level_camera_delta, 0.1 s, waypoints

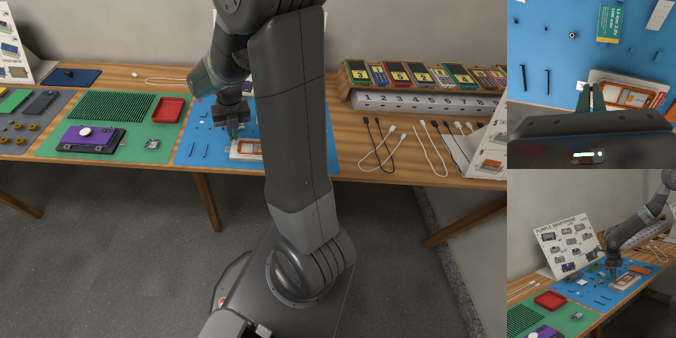R -67 547 527, 0 100 1, 97 0 23, 4. Base. Camera 597, 0 81 58, 100 0 0

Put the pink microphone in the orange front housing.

R515508486500526500502 B500500500
